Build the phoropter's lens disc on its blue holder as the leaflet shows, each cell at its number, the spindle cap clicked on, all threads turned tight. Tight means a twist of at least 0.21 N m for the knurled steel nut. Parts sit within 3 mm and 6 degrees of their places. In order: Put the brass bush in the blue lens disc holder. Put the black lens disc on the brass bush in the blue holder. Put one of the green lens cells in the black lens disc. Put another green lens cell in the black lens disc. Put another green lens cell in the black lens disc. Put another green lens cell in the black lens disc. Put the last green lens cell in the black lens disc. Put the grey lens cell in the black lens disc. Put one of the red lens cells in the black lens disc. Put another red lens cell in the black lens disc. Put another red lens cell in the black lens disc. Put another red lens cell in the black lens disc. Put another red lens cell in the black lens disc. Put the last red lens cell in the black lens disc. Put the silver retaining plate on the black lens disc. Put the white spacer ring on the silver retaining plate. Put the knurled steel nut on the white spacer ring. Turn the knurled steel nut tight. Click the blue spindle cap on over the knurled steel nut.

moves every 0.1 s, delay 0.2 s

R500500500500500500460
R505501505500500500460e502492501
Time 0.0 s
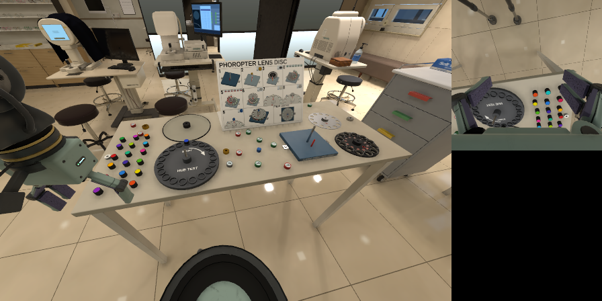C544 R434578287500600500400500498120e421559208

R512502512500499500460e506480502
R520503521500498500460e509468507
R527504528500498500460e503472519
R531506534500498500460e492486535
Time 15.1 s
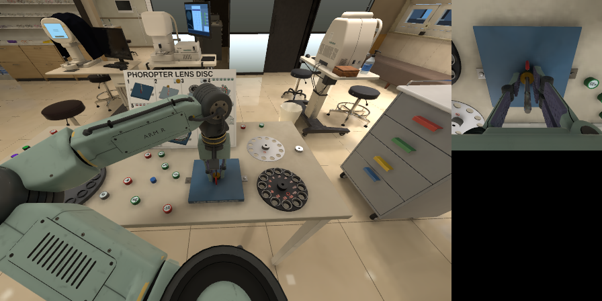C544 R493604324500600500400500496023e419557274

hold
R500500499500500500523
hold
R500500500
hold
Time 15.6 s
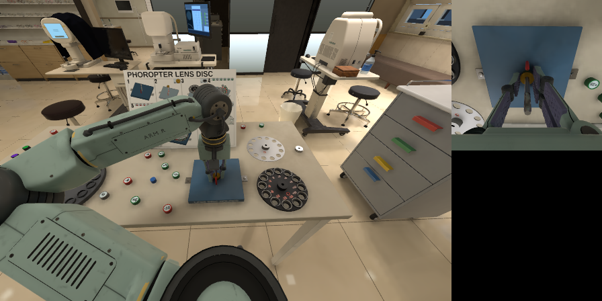C544 R493604324500600500400500496025e419557274

hold
hold
hold
hold
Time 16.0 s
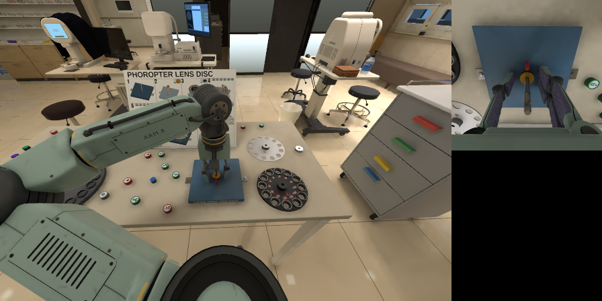C544 R493604324500600500400500496046e419557274

R500490500e502492498
R500478500
R500466500
R501458500
R508457499499498500500e511476503
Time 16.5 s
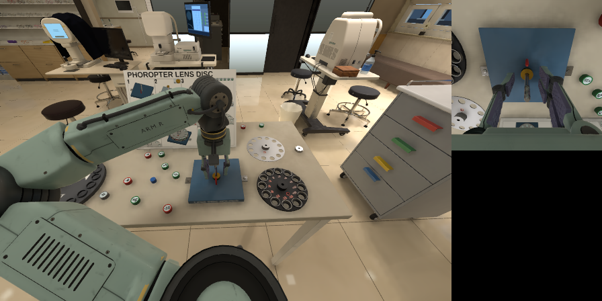C544 R493598324500600500400500496046e420554274

R518465498499495500500e515473506
R533481496500493500500e519476515
R545497494500491500500e521488530
R551508493500490500500e522498541
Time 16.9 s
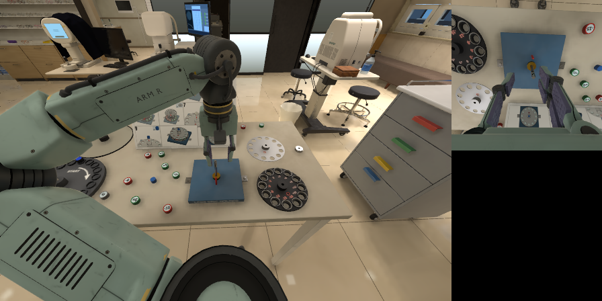C544 R498582324500600500400500492046e425545275

R551512493500489500500e525502544
R550515492500488499500e528505544
R548516493500488499500e530508543
R548518493500488499500e534509542
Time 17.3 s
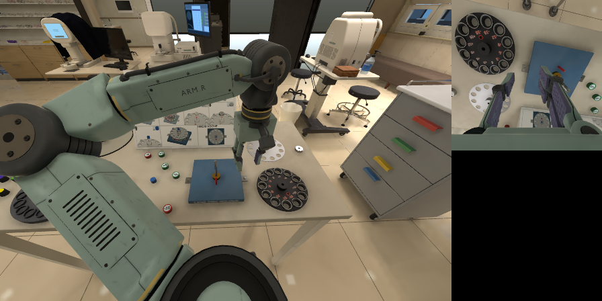C544 R520585321499600500403499477046e435542290

R546519494500489499500e535512539
R540519494500490499500e532509531
R532519496500492499500e527510525
R520516497500494499500e517512518
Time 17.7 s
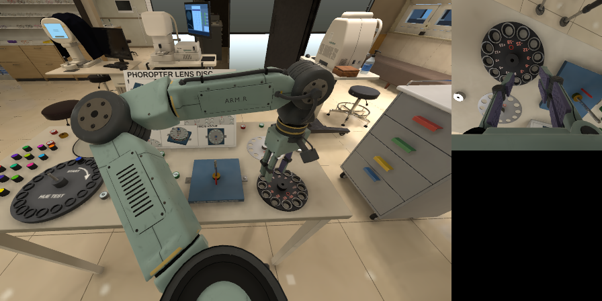C544 R540593318499600500408499460046e449545308

R510512498500496499500e509513512
R504509500e503509506
R501507500e501505502
R500504500e499504501
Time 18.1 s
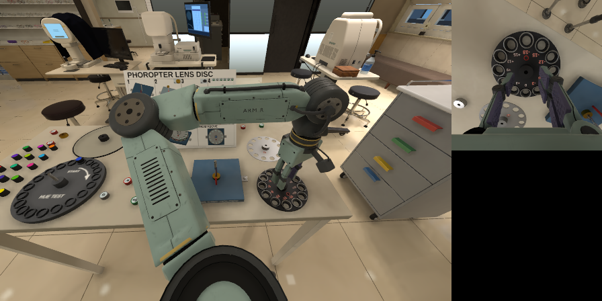C544 R547599316500600500412499453046e458549316

hold
R500501500
hold
hold
